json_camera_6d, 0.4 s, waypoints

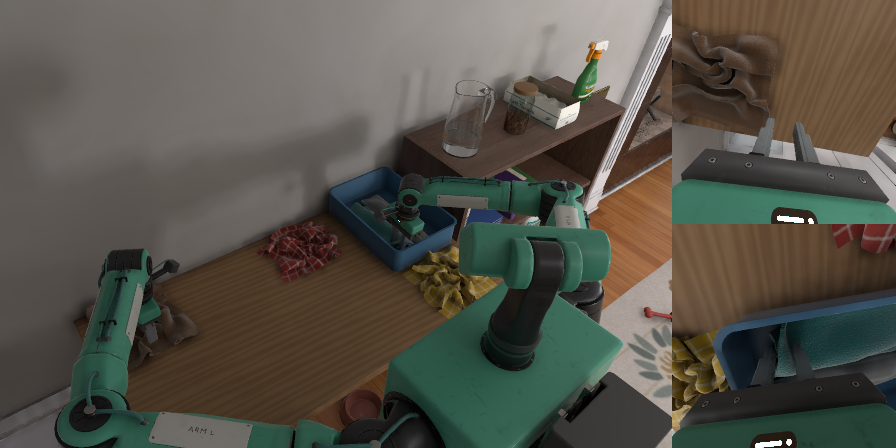R 183 55 1619, -10 69 72, -61 -61 51, 26. L -421 241 1233, -4 75 66, 62 54 -57, 29. Base. Camera 1158, 4 -75 -66
{"right": {"position": [0.183, 0.055, 1.619], "rotation": [-0.789, 0.382, -0.481, -0.606, -0.613, 0.507], "gripper": 0.026}, "left": {"position": [-0.421, 0.241, 1.233], "rotation": [0.783, -0.391, 0.483, 0.620, 0.538, -0.571], "gripper": 0.029}, "base": [0.000, 0.000, 0.000]}

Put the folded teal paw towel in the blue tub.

{"right": {"position": [0.187, 0.033, 1.597], "rotation": [-0.789, 0.382, -0.481, -0.606, -0.617, 0.502], "gripper": 0.030}, "left": {"position": [-0.421, 0.241, 1.233], "rotation": [0.782, -0.404, 0.475, 0.623, 0.538, -0.568], "gripper": 0.029}, "base": [0.000, 0.000, 0.000]}
